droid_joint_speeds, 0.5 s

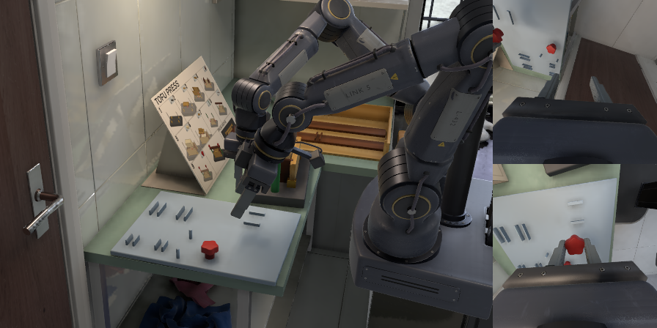R joints -18 56 33 88 -47 66 -24, 428 84 931, 0 0 -100, -100 -7 0, 35. L joints 15 -14 -3 127 -16 38 5, 350 333 1041, 42 -1 -91, -27 95 -14, 61. Torso joints 525. Base. Camera 2 1231 1598, 32 -84 -45, -93 -37 3

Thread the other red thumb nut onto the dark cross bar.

[0.54, -0.44, 0.30, 0.24, 0.05, 0.21, -1.04, 0.71, 0.04, 0.54, 0.28, -0.11, -0.36, -0.06, 1.28, 0.45, 0.000, 0.000, 0.000, 0.000]
